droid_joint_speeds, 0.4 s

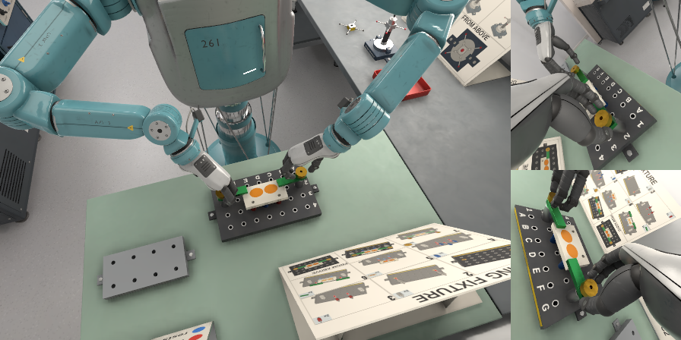R joints 84 46 -98 121 44 -54 53, 453 -110 96, 0 -1 -100, 82 58 -1, 35, tips 15 21 124, 24 71 125, 7 72 125. L joints 93 40 -105 97 114 -46 -52, 454 101 97, 0 1 -100, 8 100 1, 35, tips 15 -21 124, 24 -72 125, 6 -72 126. Torso joints 306. Base. Camera 777 -79 719, -50 9 -86, 26 97 -4

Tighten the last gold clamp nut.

[0.28, 0.00, -0.28, -0.38, 1.35, 0.64, -2.00, 0.64, 0.000, 0.000, 0.000, 0.000, 0.000, 0.000, 0.000, 0.000, 0.000, 0.49, 0.02, -0.70, 0.52, -1.35, 0.76, 2.39, 0.63, 0.000, 0.000, 0.000, 0.000, 0.000, 0.000, 0.000, 0.000, 0.000, 0.004, 0.000, 0.000, 0.000]
